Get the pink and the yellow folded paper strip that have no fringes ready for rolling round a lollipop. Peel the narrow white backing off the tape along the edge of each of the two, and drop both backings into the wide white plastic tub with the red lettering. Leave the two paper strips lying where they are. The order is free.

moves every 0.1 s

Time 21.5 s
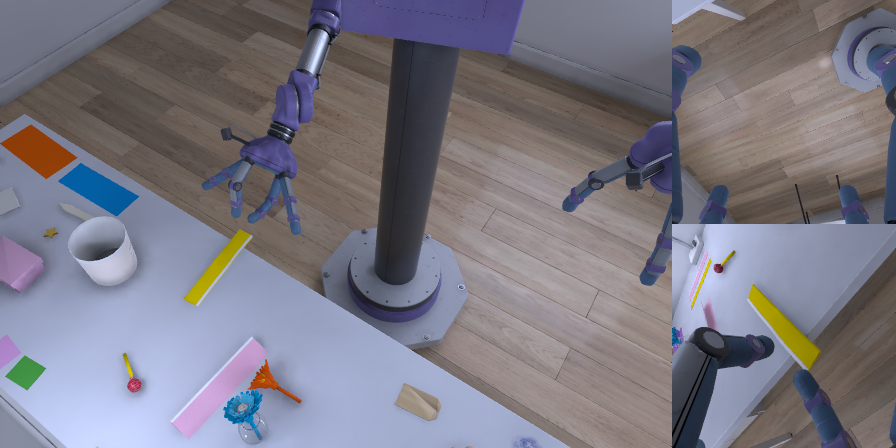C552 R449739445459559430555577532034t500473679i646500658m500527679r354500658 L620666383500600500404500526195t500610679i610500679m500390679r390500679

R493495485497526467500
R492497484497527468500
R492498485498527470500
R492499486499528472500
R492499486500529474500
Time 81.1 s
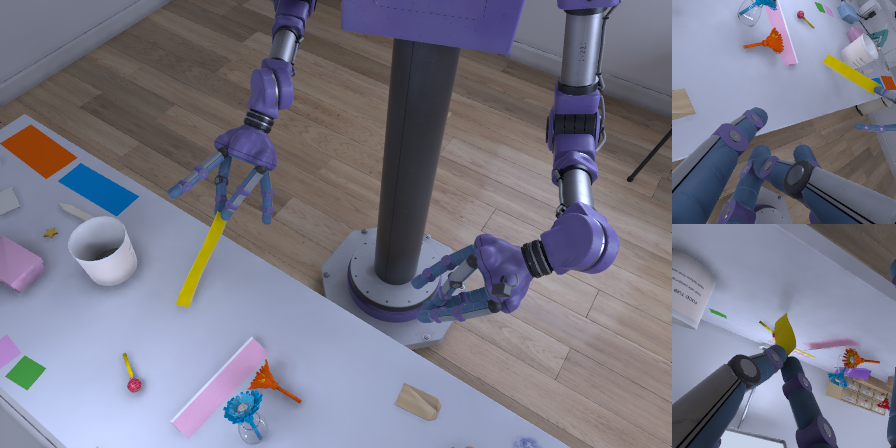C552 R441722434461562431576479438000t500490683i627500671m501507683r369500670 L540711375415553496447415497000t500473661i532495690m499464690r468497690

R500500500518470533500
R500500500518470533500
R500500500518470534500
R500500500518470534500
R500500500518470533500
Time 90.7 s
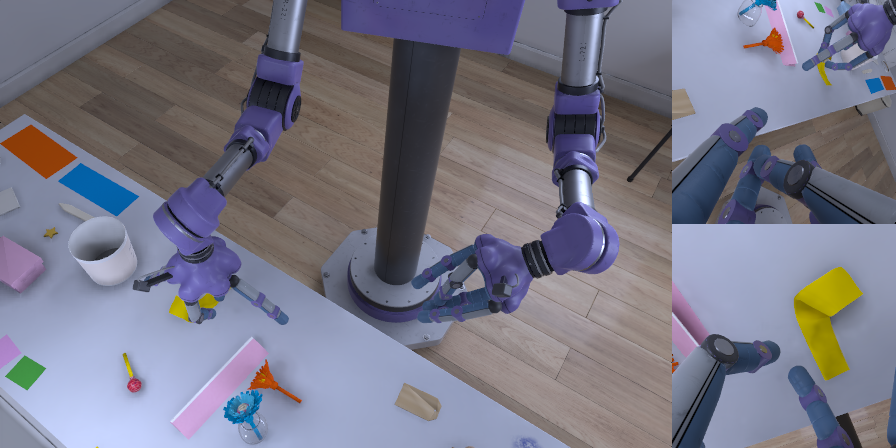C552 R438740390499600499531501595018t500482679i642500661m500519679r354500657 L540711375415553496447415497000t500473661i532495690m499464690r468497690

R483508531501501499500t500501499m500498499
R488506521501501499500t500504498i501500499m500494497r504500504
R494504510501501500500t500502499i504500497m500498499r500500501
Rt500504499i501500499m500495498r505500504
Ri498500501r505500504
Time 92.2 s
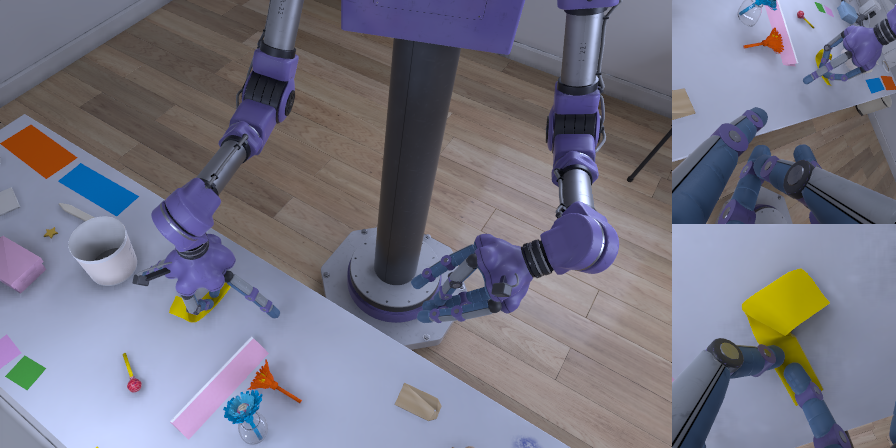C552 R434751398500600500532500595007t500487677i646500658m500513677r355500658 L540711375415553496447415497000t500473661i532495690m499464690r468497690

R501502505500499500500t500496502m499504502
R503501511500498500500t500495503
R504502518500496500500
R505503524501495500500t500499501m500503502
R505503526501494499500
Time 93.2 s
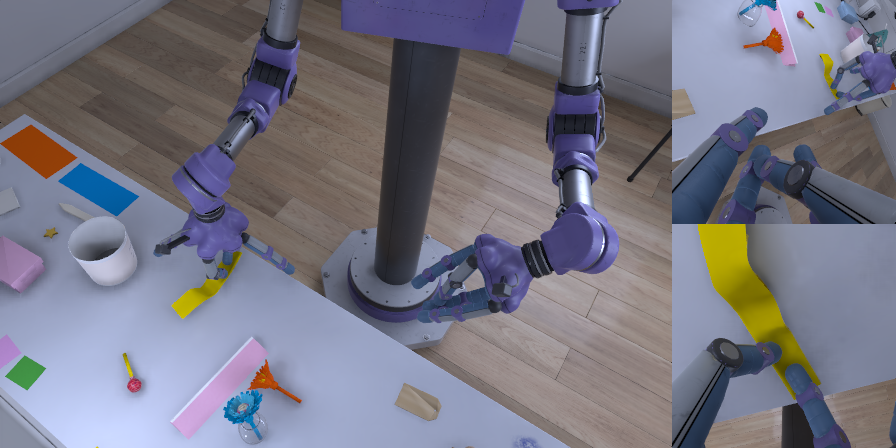C552 R439750419500600498515502599013t500483680i646500658m500516679r354500657 L540711375415553496447415497000t500473661i532495690m499464690r468497690

R505504526502495500500
R505504524501495500500
R504504520501496499500t500501499
R503504515501497499500
Rm500503501
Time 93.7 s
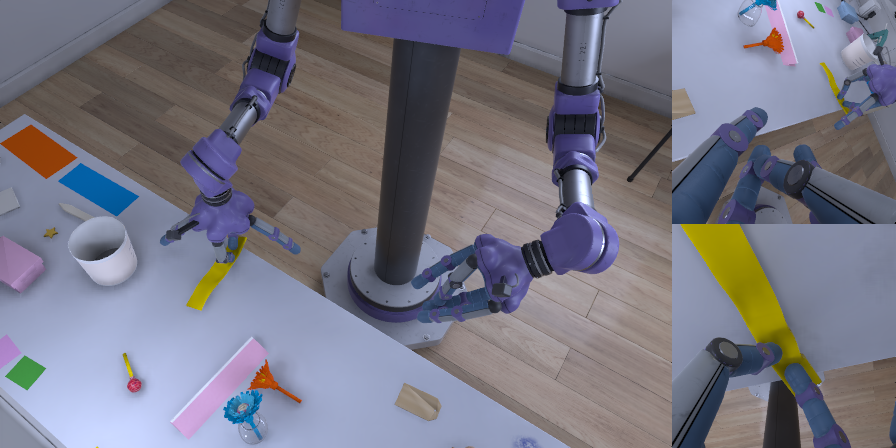C552 R441750429500600498508502600011t500484679i646500658m500515679r354500657 L540711375415553496447415497000t500473661i532495690m499464690r468497690

R501503504
hold
hold
hold
Rm499504502
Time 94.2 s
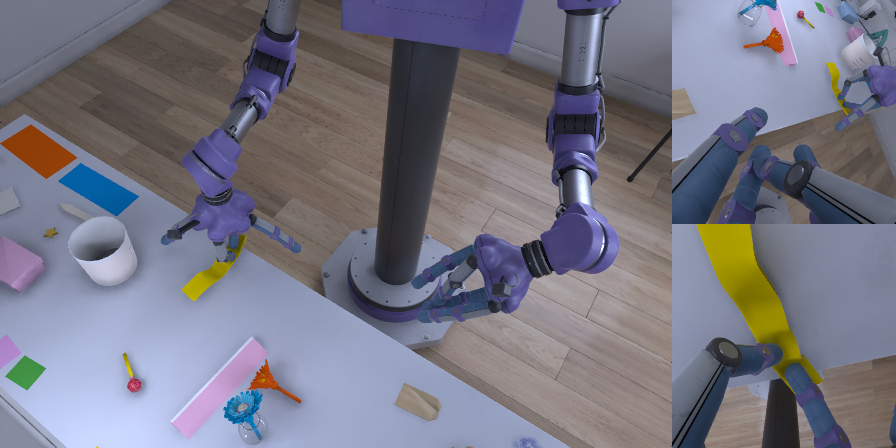C552 R441750429500600499508501600011t500484679i646500658m500515678r354500657 L540711375415553496447415497000t500473661i532495690m499464690r468497690

hold
Rm499505502
hold
R500503502
R500503503501501500500
R501503504501503500500m499505503
R502503504501504500500
R502503504501504500500
R503503504500504500500
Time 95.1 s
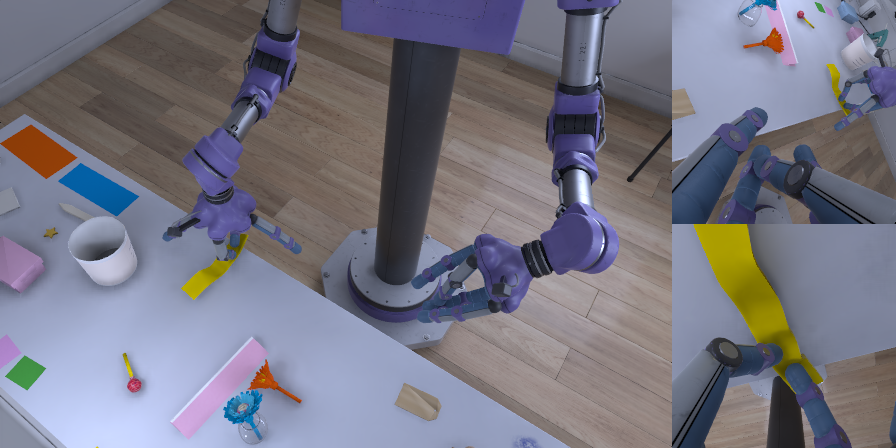C552 R442750430500600499513501599011t500485678i646500658m501515678r354500657 L540711375415553496447415497000t500473661i532495690m499464690r468497690

R503503504500504500500t500500501
R502503504501504500500
R501498503
R501487503
R502480504497501501500t500489500m499515501
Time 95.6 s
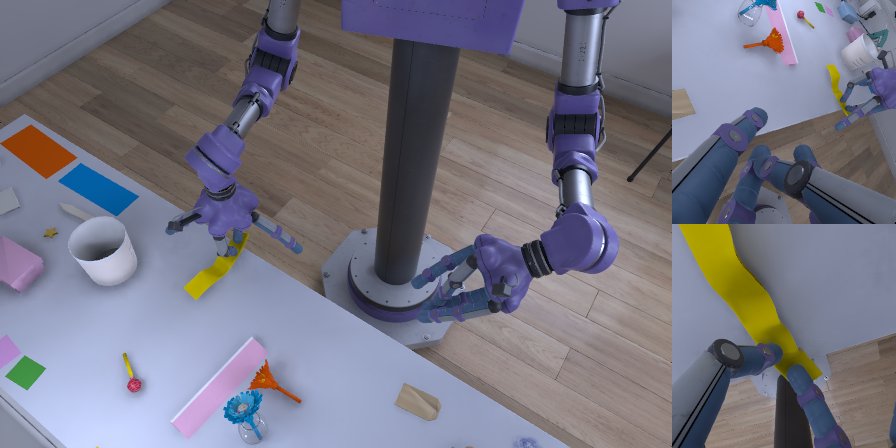C552 R443748432500600500518500598015t500485679i646500658m499519681r354500657 L540711375415553496447415497000t500473661i532495690m499464690r468497690

R503482507491503504500m500509499
R505489512486505507500m501506498
R507495515481506508500m501500499
R508498516479507509500
R507500516478506509500
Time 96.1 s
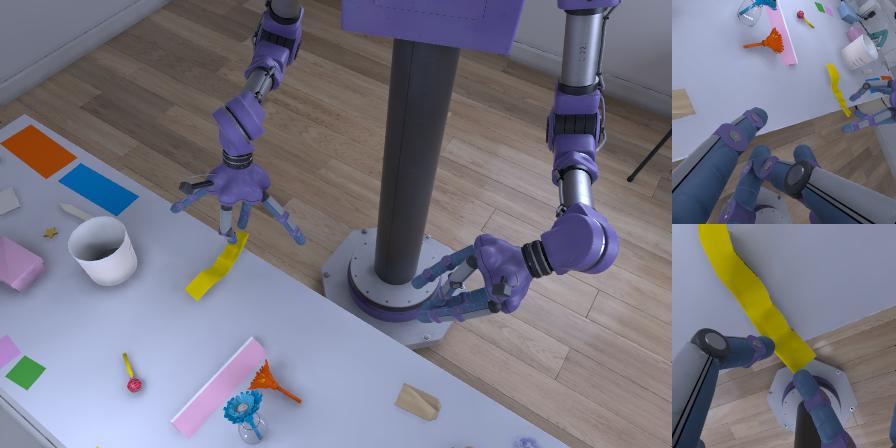C552 R445742437486596474525529592033t500474679i646500658m500527679r354500657 L540711375415553496447415497000t500473661i532495690m499464690r468497690

R507500514478506508500
R506500514479505507500
R506500514479505507500
R506501514479505507500
R505501514480504506500
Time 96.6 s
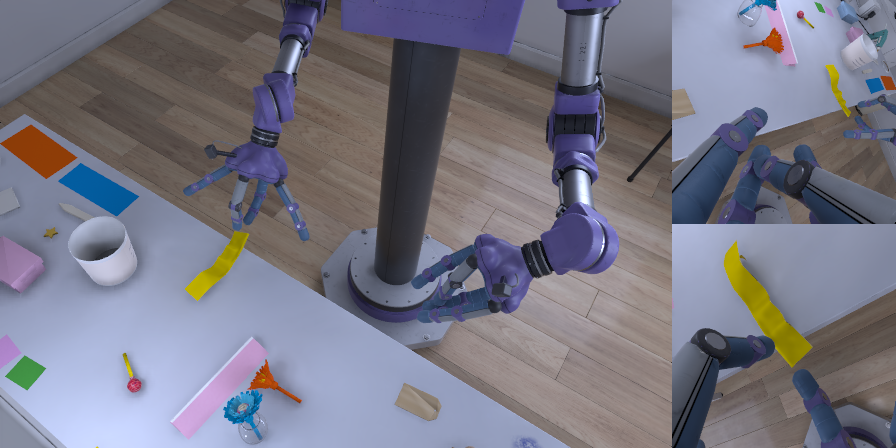C552 R448742443469577443528564572033t500474679i646500658m500527679r354500657 L540711375415553496447415497000t500473661i532495690m499464690r468497690

R505501513481504506500
R505502512482503505500
R505503510484503504500
R503505509486502503500
R504510506490501502500
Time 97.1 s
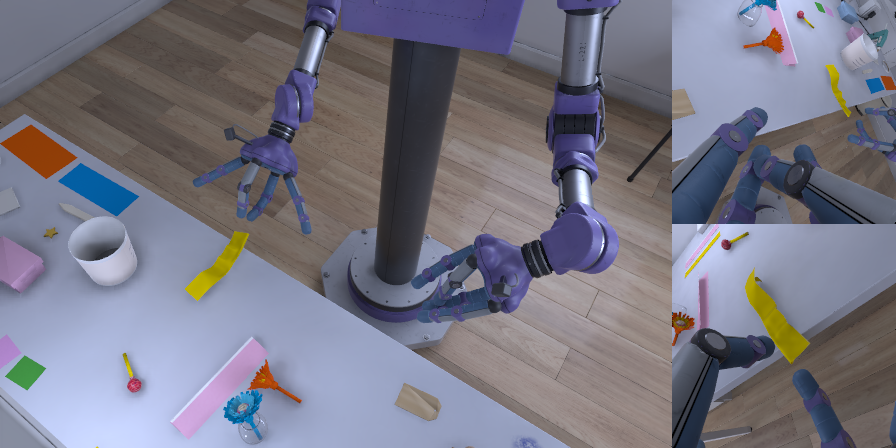C552 R450742448460554426525584548033t500474679i646500658m500527679r354500657 L540711375415553496447415497000t500473661i532495690m499464690r468497690

R503517503
R501515500498500501500
hold
hold
hold
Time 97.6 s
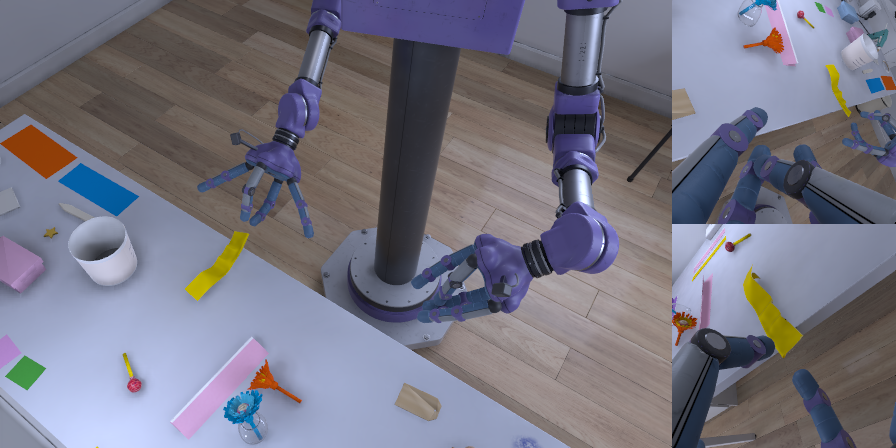C552 R451747449459549423523587543033t500474679i646500658m500527679r354500657 L540711375415553496447415497000t500473661i532495690m499464690r468497690

R494502495501501500500
R489505489500502500500
R488507486
R490507487500501500500
R492507488
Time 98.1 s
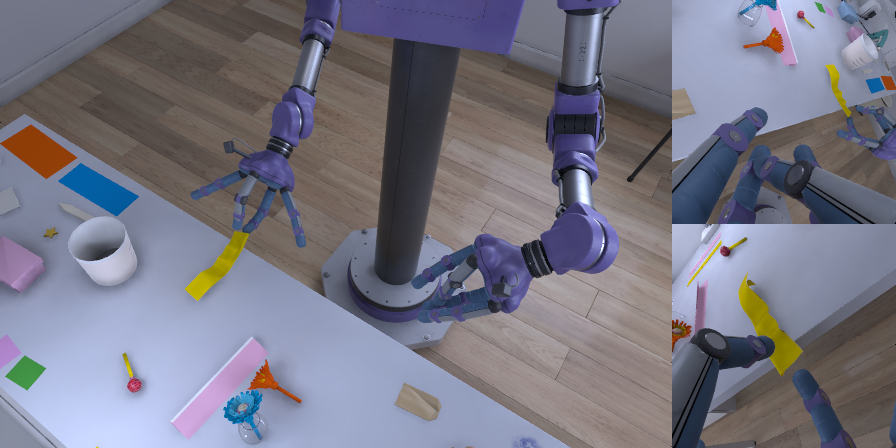C552 R446749444458549424524587543033t500474679i646500658m500527679r354500657 L540711375415553496447415497000t500473661i532495690m499464690r468497690

R494507490
R497504494
hold
hold
Rt500506500m500494500
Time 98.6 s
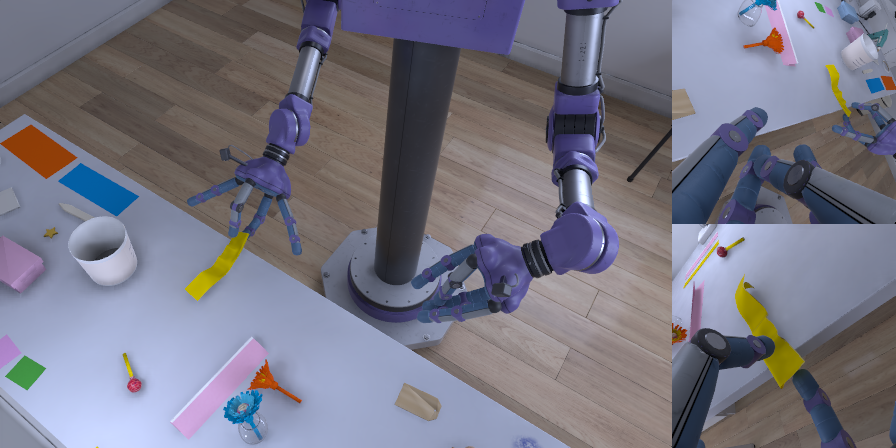C552 R445751441457550424524587543033t500474679i646500658m500526679r354500657 L540711375415553496447415497000t500473661i532495690m499464690r468497690

hold
Rt500506499m500494499
Rt500506499m500493499
Rt500506500
Rm500495500
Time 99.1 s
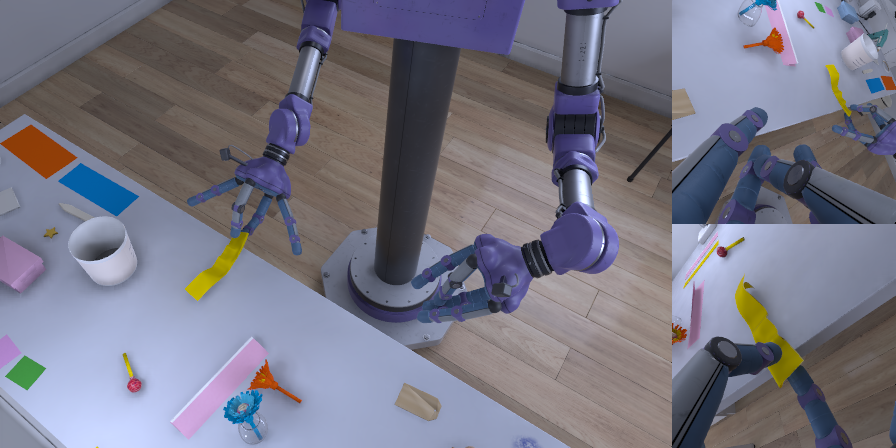C552 R445751441457550424524587543013t500484679i646500658m500517679r354500657 L540711375415553496447415497000t500473661i532495690m499464690r468497690

Rt500505500m500495500
Rt500506500m500495500
Rt500506500m500495500
Rt500505500m500494500
R500499499t500506500m500494500
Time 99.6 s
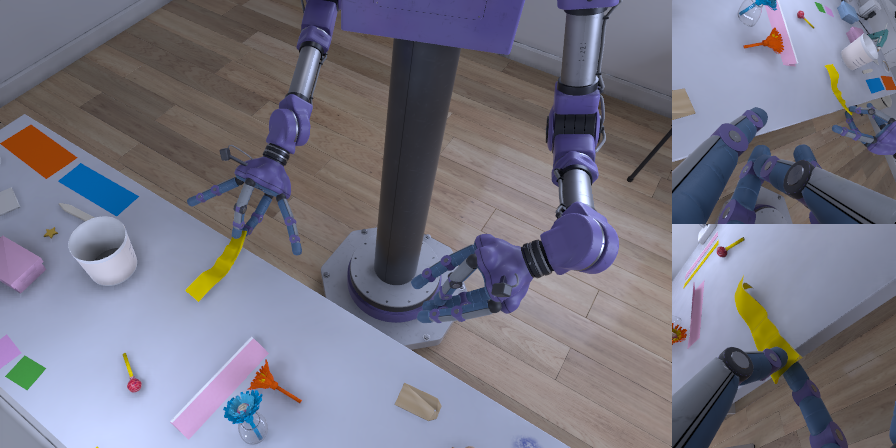C552 R445751441457550424524587543000t500492679i646500658m500511680r354500657 L540711375415553496447415497000t500473661i532495690m499464690r468497690

R500491498t500506501m500493501
R499481496t500507500m500492500
R498474495t500507498m500491497
R498472494t500511495i498500502m500487494r502500502
R498471493501500500500t500513494i493500506m500485493r505500505
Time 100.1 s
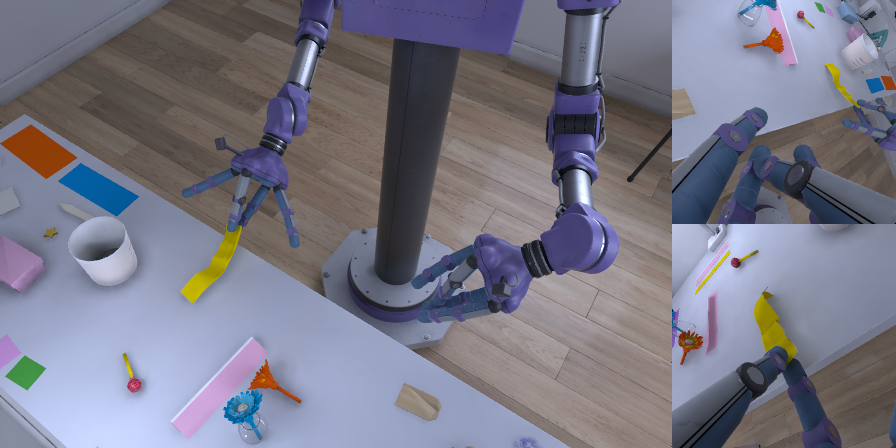C552 R444739439458550424524587543000t500492683i645500658m500510683r355500658 L540711375415553496447415497000t500473661i532495690m499464690r468497690

R497470491502500499500i492500507r508500506
R496468488503501498500i491500507r508500506
R495467485503501498500i493500506r508500506
R495466482504501498500i494500504r508500505
R494466480505501497500i494500504r508500505
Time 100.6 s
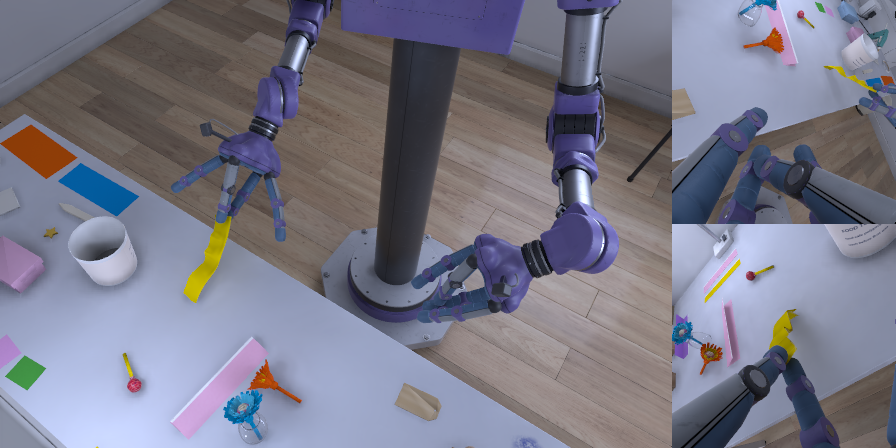C552 R441722431459556428528583548000t500491683i633500668m500509683r368500668 L540711375415553496447415497000t500473661i532495690m499464690r468497690

R495465480506502497500i495500504r508500505
R495466480506502497500i494500504r506500504
R496470483505501498500i496500502r505500503
R495476487504501498500i499500500r506500503
R497486493i499500500r505500503
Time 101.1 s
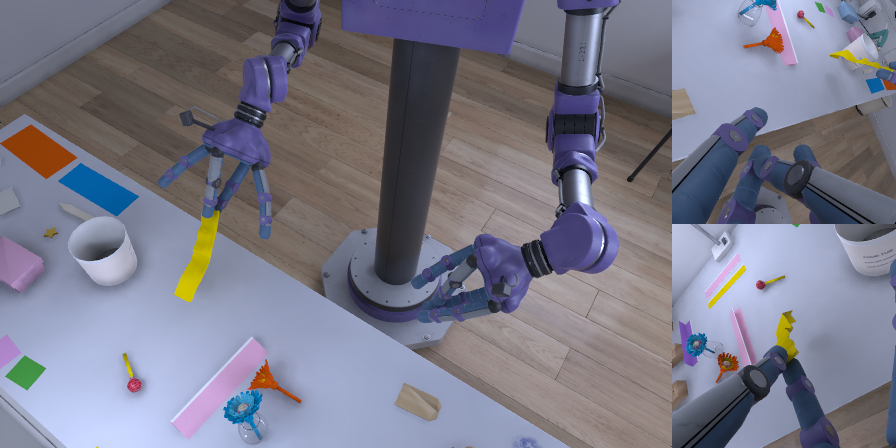C552 R439707423460564434533577554000t500491683i627500671m500509683r377500673 L540711375415553496447415497000t500473661i532495690m499464690r468497690

R499496497i496500502
hold
Ri495500502
hold
Ri498500501
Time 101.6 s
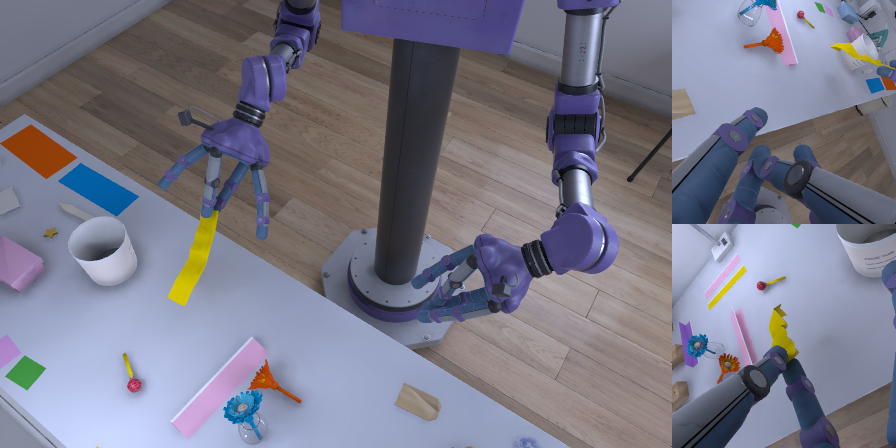C552 R439707422460564434533577555000t500491683i621500674m500509683r379500675 L540711375415553496447415497000t500473661i532495690m499464690r468497690

hold
hold
hold
hold
hold
